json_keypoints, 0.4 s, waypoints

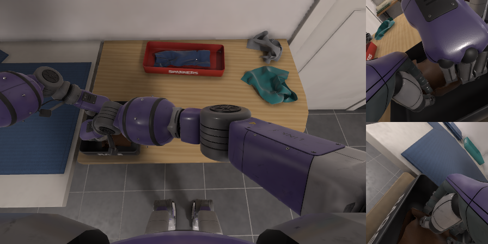R 297 289 27, 14 1 -99, 0 100 1, 0, tips 15 38 124, 18 54 125, 6 45 62, -10 43 56. L 373 288 26, -6 0 -100, 0 100 0, 0, tips 16 -38 124, 18 -54 125, 6 -45 63, -10 -43 56. Base. Head 0 66. Camera 89 0 639, 41 0 -91, 0 -100 0
{"right": {"points": [280.1, 288.0, 145.6, 296.8, 278.8, 26.7, 296.7, 298.8, 26.8], "thumb": [14.7, 38.4, 124.0], "index": [18.5, 53.9, 124.8], "middle": [6.4, 44.9, 62.4], "ring": [-10.2, 43.2, 55.6]}, "left": {"points": [379.8, 288.1, 145.7, 373.1, 298.0, 25.9, 373.1, 278.0, 25.9], "thumb": [16.1, -38.3, 123.8], "index": [18.3, -54.2, 124.6], "middle": [6.2, -44.9, 62.5], "ring": [-10.1, -42.9, 55.7]}, "base": [0.0, 0.0, 0.000], "head": [-0.001, 1.153]}

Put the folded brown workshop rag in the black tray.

{"right": {"points": [281.1, 291.0, 147.8, 297.1, 267.5, 28.9, 297.6, 313.7, 28.9], "thumb": [15.0, 18.2, 124.3], "index": [15.0, 74.4, 125.5], "middle": [6.4, 43.8, 70.2], "ring": [-10.2, 40.3, 66.1]}, "left": {"points": [379.7, 289.4, 148.5, 373.2, 311.2, 28.8, 372.8, 270.0, 28.4], "thumb": [15.0, -22.3, 124.6], "index": [14.7, -72.4, 125.1], "middle": [6.3, -43.3, 69.8], "ring": [-10.0, -40.0, 65.3]}, "base": [0.0, -0.2, 0.000], "head": [-0.001, 1.150]}
